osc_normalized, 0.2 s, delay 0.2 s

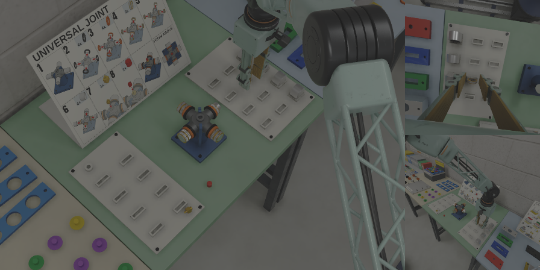R 824 -592 54, 0 0 -100, 0 100 0, 44. Base. Camera 293 255 1359, 33 -40 -86, -74 -68 3

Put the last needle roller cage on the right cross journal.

[-0.004, -0.002, -0.015, 0.000, 0.000, 0.000, 0.50, 0.000, 0.000, 0.000]
